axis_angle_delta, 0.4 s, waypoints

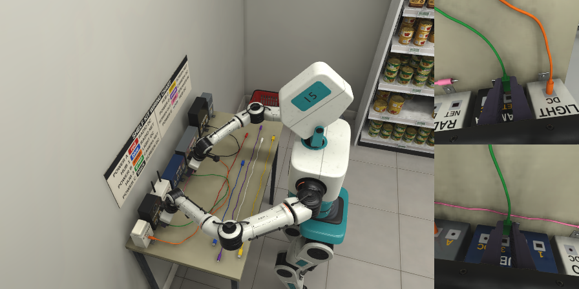R 653 8 51, 42 0 -91, 0 100 0, 14. L 653 315 51, 36 0 -93, 0 100 0, 14. Base. Camera 82 1013 1431, 26 -64 -72, -95 -31 -6

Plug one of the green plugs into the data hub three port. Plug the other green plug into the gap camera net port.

right position: 0.0 0.0 -0.1; rotation: 0.02 -0.23 -0.97 0.8; gripper: 0.0
left position: 0.0 0.0 0.1; rotation: 0.12 -0.26 0.96 0.9; gripper: 0.0
base: 0.0 0.0 0.0
